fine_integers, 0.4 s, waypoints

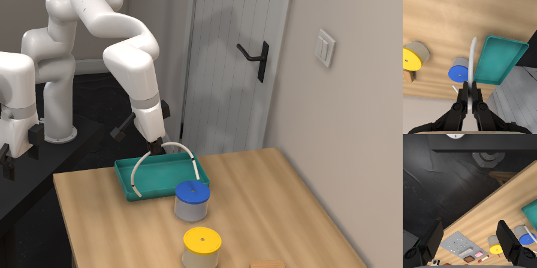R 343 -264 288, 0 0 -100, 0 100 0, 89. L 550 37 240, 14 19 -97, -79 61 0, 7. Camera 1146 -1338 1261, -27 79 -54, 92 38 10
34317,-26361,28753,1,31411,-6,8900,54967,3727,24030,-12927,26247,1528,658

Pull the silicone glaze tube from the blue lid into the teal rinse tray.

34295,-26356,28769,1,31408,-11,8900,51112,10123,24019,-14590,25435,1732,23
